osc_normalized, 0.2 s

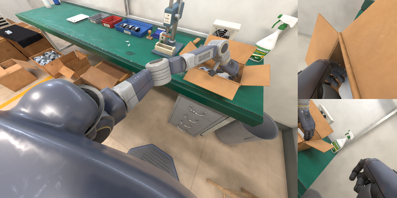R 449 -358 212, 46 -19 -86, 88 22 42, 28, tips 16 17 106, 16 76 108, 6 44 74, -10 40 66, -21 39 59. L 724 -99 48, 46 0 -89, -8 100 -5, 69, tips 14 -5 124, 21 -91 125, 5 -87 126, -12 -83 121, -27 -85 109. Camera 93 37 482, 46 30 -83, 54 -84 0

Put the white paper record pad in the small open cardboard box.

[0.000, 0.000, 0.000, 0.000, 0.000, 0.000, 0.42, 0.000, 0.000, 0.000, 0.000, 0.000, 0.000, 0.000, 0.000, 0.000, 0.000, 0.000, 0.000, 0.000, 0.000, 0.000, 0.003, -0.003, -0.081, 0.000, 0.000, 0.000, -0.12, 0.000, 0.000, 0.000, 0.000, 0.000, 0.000, 0.000, 0.000, 0.000, 0.000, 0.000, 0.000, 0.000, 0.000, 0.000]
